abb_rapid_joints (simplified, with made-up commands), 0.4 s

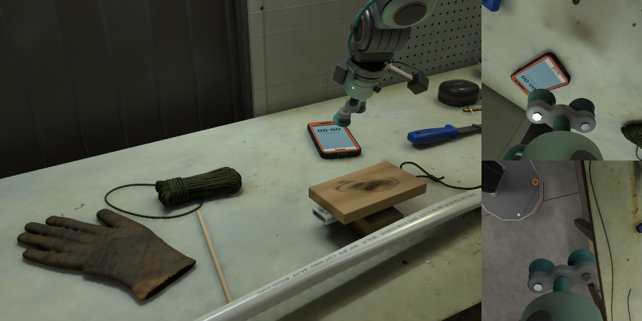R joints 143 3 58 101 43 -46 58, 459 19 1142, 0 10 -100, 69 72 7, 40. L joints 134 17 -37 93 -15 -12 40, 560 600 1016, 36 27 -89, -87 43 -23, 40. Torso joints 700. Camera -255 491 1353, 82 33 -46, 34 -94 -6
T_ROB_R: MoveAbsJ [142.6,2.6,57.7,100.6,43.0,-45.5,58.3], v10, fine, tool0;
T_ROB_R: g_MoveTo 40.0;
T_ROB_L: MoveAbsJ [133.9,16.9,-37.4,93.2,-15.3,-12.2,39.8], v10, fine, tool0;
T_ROB_L: g_MoveTo 40.0;
Set_torso [699.7];

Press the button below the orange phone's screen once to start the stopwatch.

T_ROB_R: MoveAbsJ [142.6,2.6,57.8,100.8,43.0,-45.5,58.3], v10, fine, tool0;
T_ROB_L: MoveAbsJ [127.4,21.1,-31.4,80.3,-11.8,-13.9,49.7], v200, fine, tool0;
